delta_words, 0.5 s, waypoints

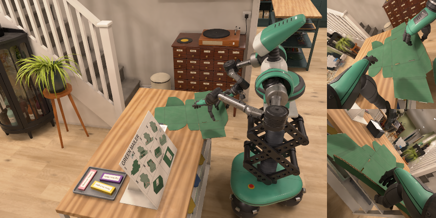R 328 1025 1536, -9 99 14, -100 -10 0, 36, tips 15 21 125, 21 72 125, 4 72 125, -12 73 122, -27 75 109. L 195 933 1342, 0 100 0, 44 0 -90, 96, tips 15 34 109, 21 -126 110, 4 -128 111, -13 -128 107, -30 -123 86. Base. Camera 1884, -4 55 84, 100 6 0

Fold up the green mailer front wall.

R down 3 tipaway 0 close 10t500505500i500494500m500495500r500495500l500496500 L right 0t500500500i500499500m500500500r500500500l500500500 B500500500
